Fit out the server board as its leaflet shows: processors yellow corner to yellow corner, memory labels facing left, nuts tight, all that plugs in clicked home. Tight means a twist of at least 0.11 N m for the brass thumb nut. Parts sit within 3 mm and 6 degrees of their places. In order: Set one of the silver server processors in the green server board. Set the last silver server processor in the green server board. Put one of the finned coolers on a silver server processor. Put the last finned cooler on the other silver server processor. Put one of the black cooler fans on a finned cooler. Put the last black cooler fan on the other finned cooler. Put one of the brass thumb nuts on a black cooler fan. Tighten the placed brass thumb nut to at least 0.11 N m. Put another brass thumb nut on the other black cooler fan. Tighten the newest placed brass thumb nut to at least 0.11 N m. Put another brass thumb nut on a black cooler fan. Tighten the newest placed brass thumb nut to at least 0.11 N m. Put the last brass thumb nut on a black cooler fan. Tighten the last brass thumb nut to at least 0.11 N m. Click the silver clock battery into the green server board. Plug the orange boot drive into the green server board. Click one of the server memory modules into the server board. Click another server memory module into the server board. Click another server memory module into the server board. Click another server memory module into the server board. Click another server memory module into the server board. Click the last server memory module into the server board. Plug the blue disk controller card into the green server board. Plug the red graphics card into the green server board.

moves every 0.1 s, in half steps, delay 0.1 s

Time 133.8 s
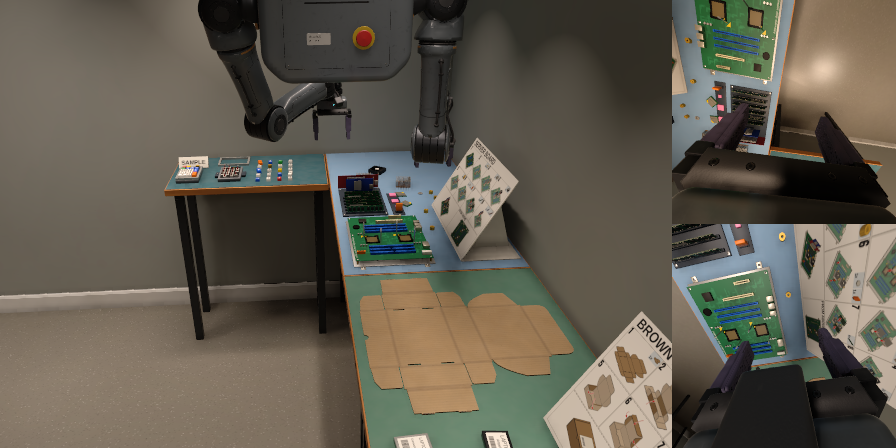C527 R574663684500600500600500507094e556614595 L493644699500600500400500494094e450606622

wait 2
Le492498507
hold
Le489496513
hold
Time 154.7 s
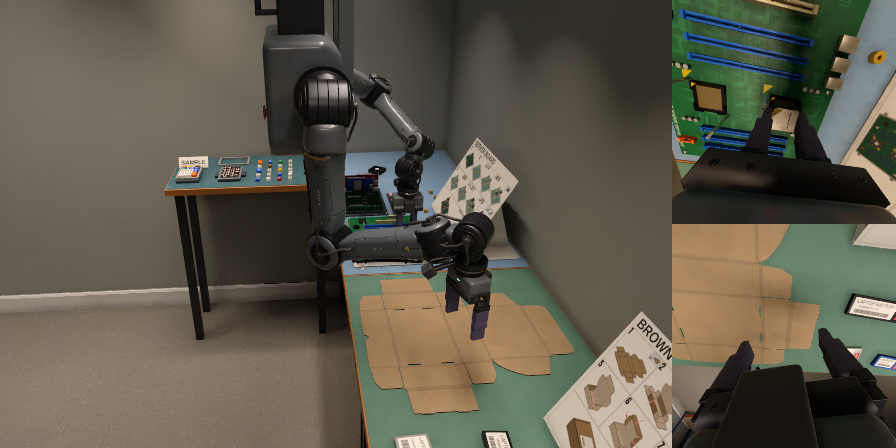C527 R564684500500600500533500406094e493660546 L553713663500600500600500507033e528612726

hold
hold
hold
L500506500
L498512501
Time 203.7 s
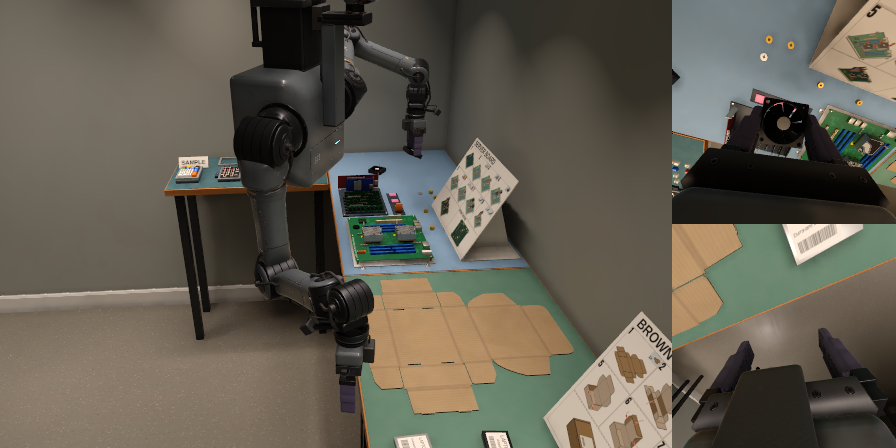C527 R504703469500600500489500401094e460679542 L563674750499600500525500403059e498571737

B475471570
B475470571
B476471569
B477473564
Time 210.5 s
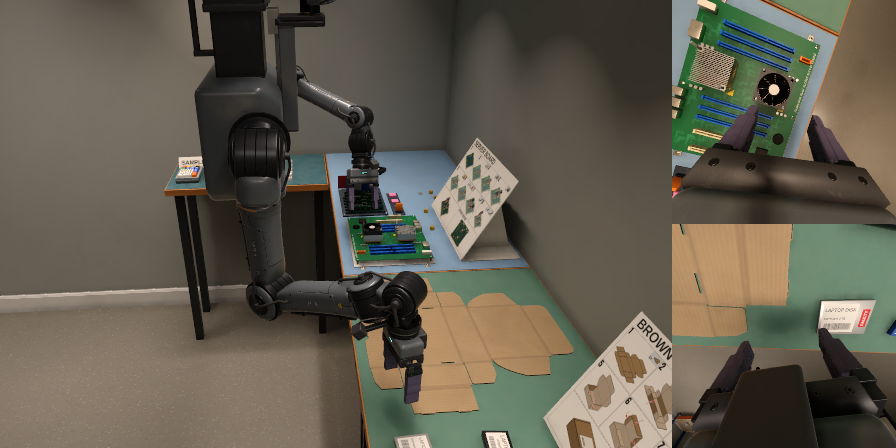C527 R528703475500600500530500405094e459679523 L516694673502593463403493475070e454600728

L447470580513466514500
L447470580514464512500
L447470580513464511500e442450488
L447470580512466509500e440456484
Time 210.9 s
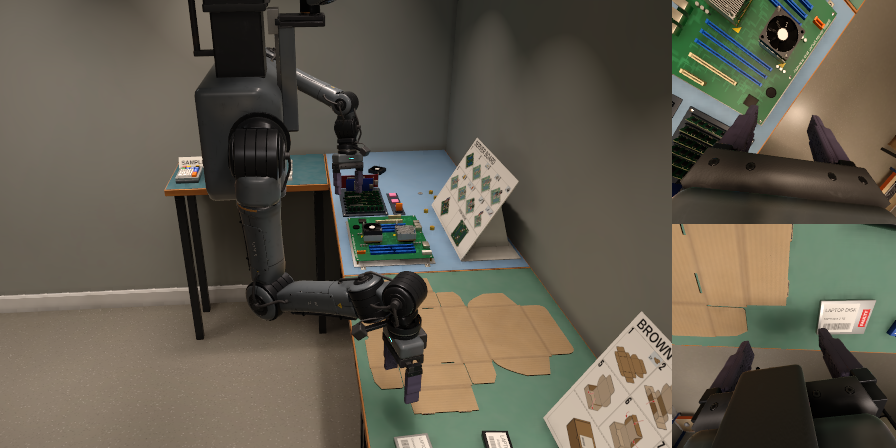C527 R528703475500600500530500405094e459679523 L504688691502596474415488449070e440587728

L448470581512464509500
L448470581514464508500
L445470581514464508500
L444470579513464506500
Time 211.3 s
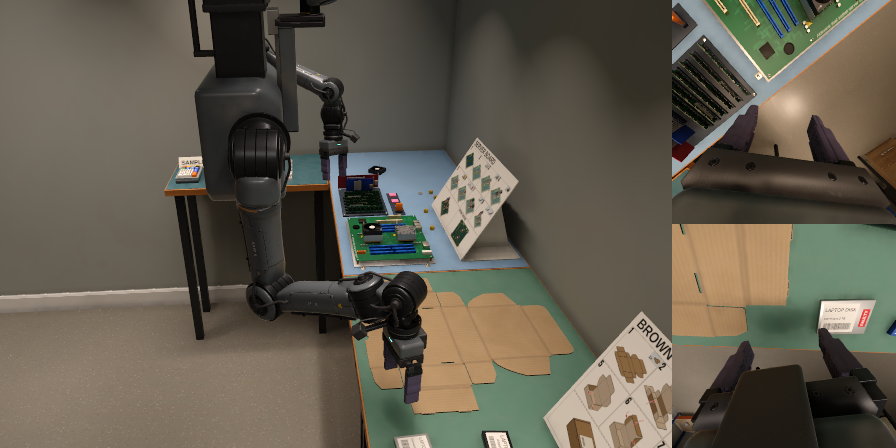C527 R528703475500600500530500405094e459679523 L493681709501599484433489427070e427577723

L447470580515464505500
L450470578514466504500e461474477
L454472571512468505500e465480479
L462480557511474503500
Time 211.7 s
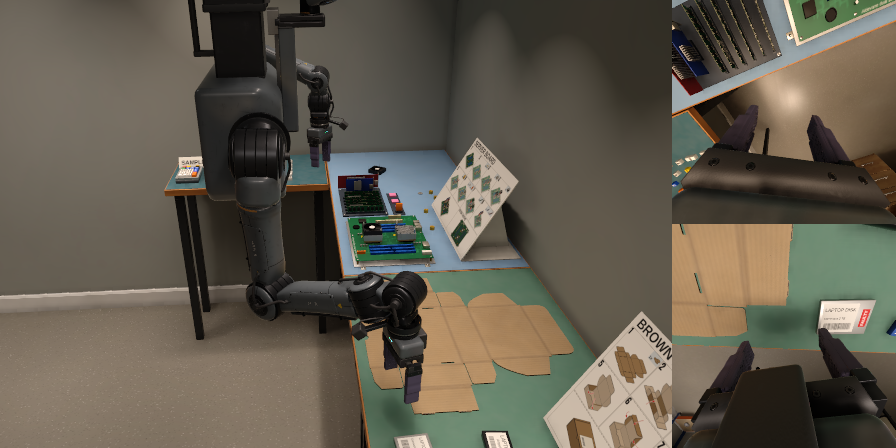C527 R528703475500600500530500405094e459679523 L481674726501600494456495410070e417568718

L473486541507482500500
L487492521504490500500
hold
hold
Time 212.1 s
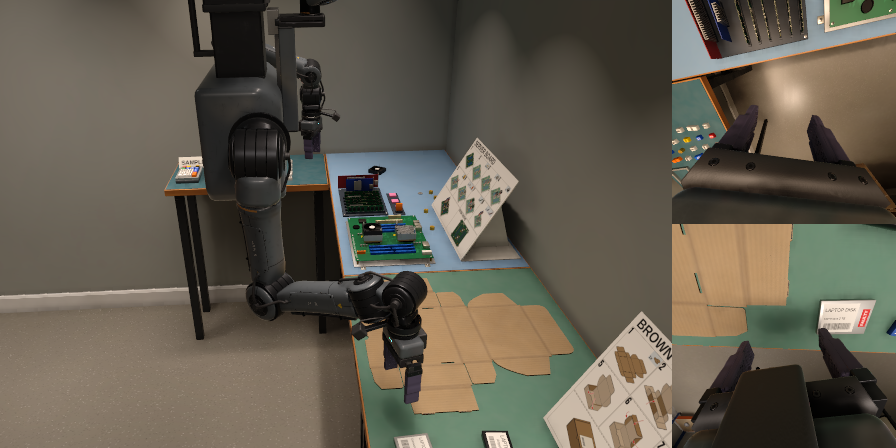C527 R528703475500600500530500405094e459679523 L475670736500600500470500405070e413566715

hold
hold
B503502498
B512509491
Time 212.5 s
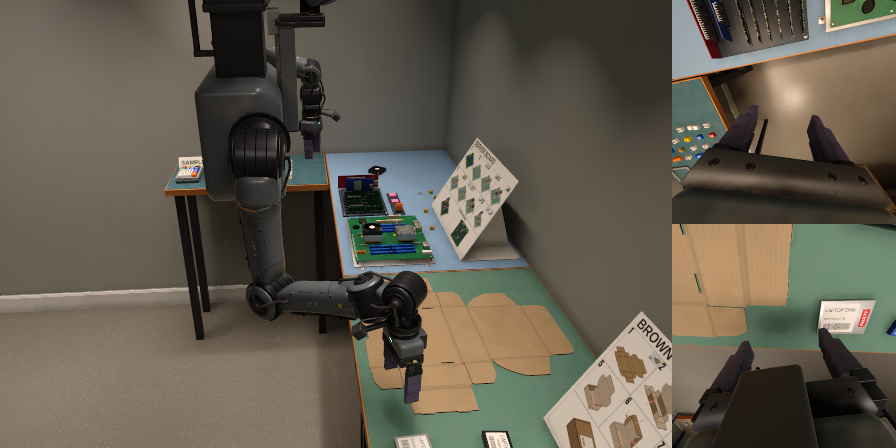C527 R528703475500600500530500405094e459679523 L475671736500600500470500405070e413566715

B524518482
B535526474
B543530469
B546532466
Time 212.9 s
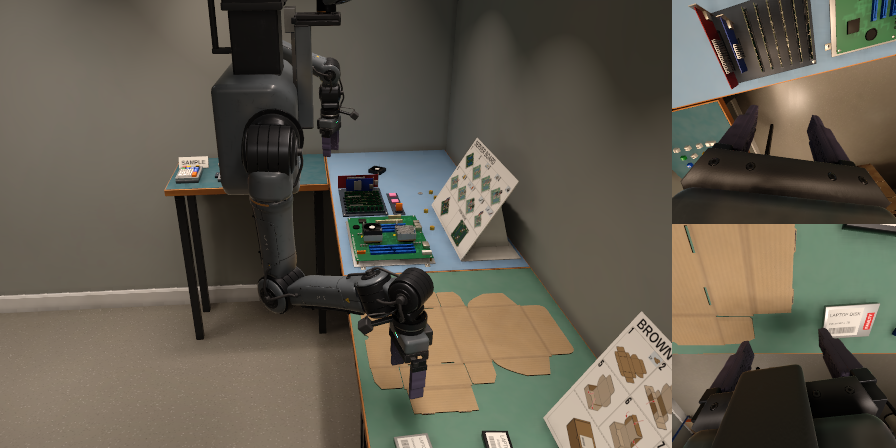C527 R533703479500600500524500403094e465679530 L495671743500600500464500407070e429566724

B544531467
B538527472
B529520479
B517511488
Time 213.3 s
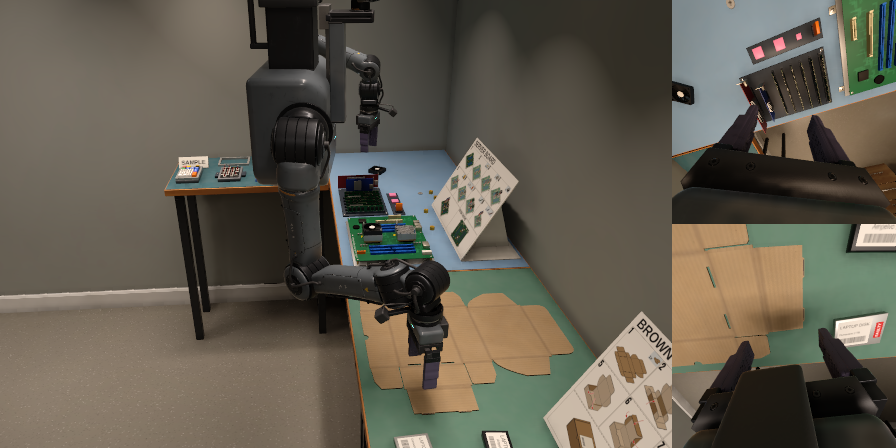C527 R541703485500600500515500401094e478679543 L529670751500600500456500410070e462566739

hold
L494502497
hold
hold
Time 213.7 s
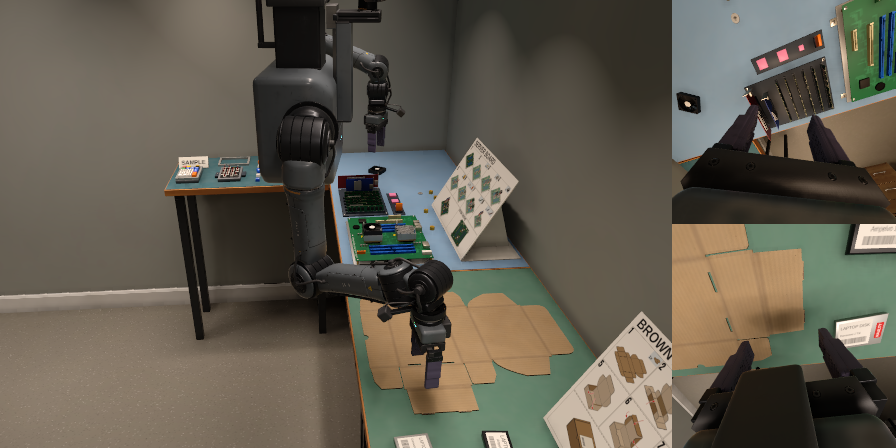C527 R542703485500600500514500401094e482679545 L533671751500600500454500411070e469566741

hold
hold
hold
R500502500 L500502500
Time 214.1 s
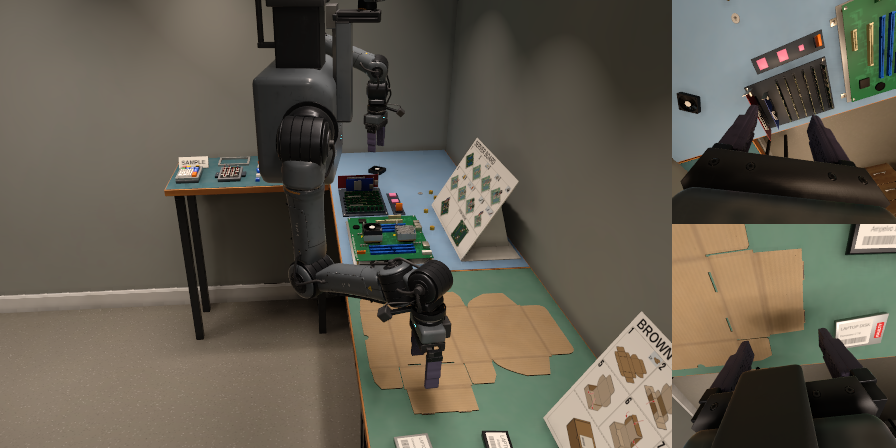C527 R542703485500600500514500401094e481679545 L533670751500600500454500411070e469566741

R500514500e500514500 L500514500e500514500
R500530500e500532500 L500530500e500532500
R500544500e500542500 L500544500e500542500
R500550500e497542502 L500550500e504544502
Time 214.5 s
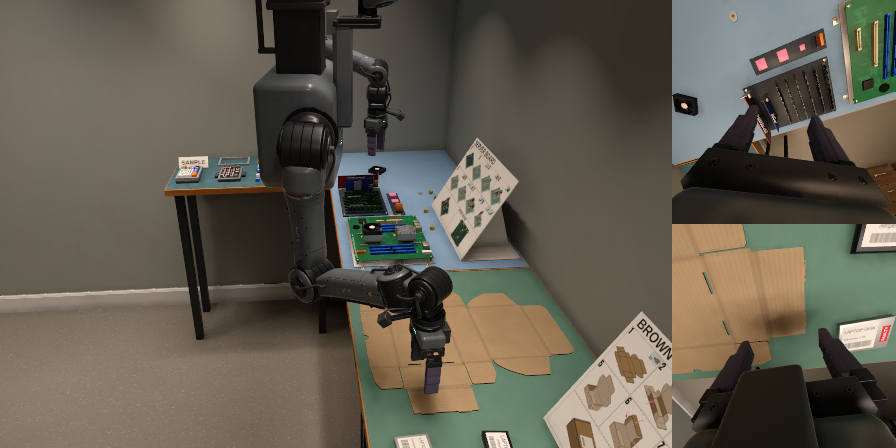C527 R542708485500600500514500401094e481683545 L533675751500600500454500411070e469569741

R500550500e497540502 L500548500e504542502
R498542501e498540501 L500542500e501540502
R500538500e500540500 L500540500e500540500
R500530500e503540498 L499532498e496538498
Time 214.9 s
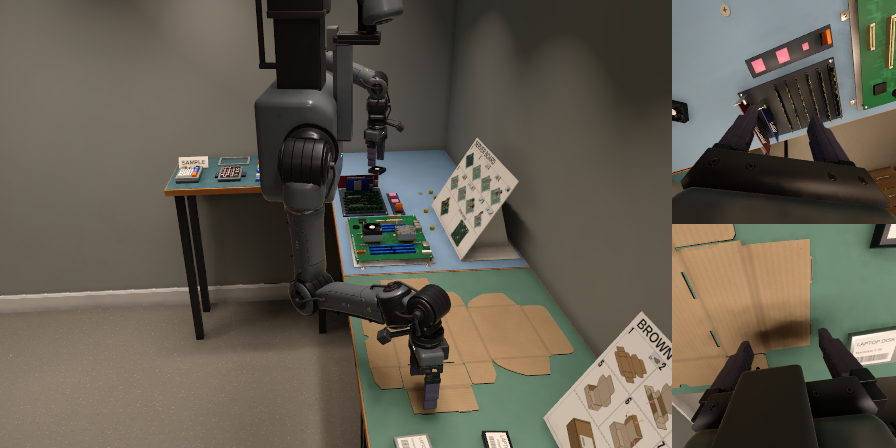C527 R542718485500600500514500401094e481692545 L533686751500600500454500411070e470578742

R500516500e505530497 L499516498e494526497
L500502500
hold
hold
